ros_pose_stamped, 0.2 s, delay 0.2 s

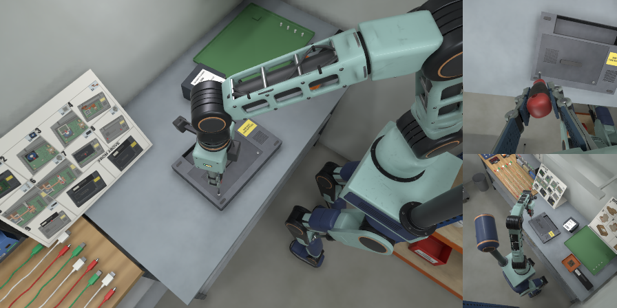R 378 366 198, 0 0 -100, 38 -93 0, 31. Base. Camera 177 574 884, 27 -36 -89, -79 -61 0
pose: {position: {x: 0.3782, y: 0.3657, z: 0.1978}, orientation: {x: 0.981, y: 0.192, z: -0.002, w: 0.001}}
gripper: {position: 0.0313}
base: {forward: 0.0000, left: 0.0000, turn_left: 0.000}

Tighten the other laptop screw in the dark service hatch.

pose: {position: {x: 0.3811, y: 0.3636, z: 0.1982}, orientation: {x: 0.790, y: 0.613, z: -0.001, w: 0.002}}
gripper: {position: 0.0224}
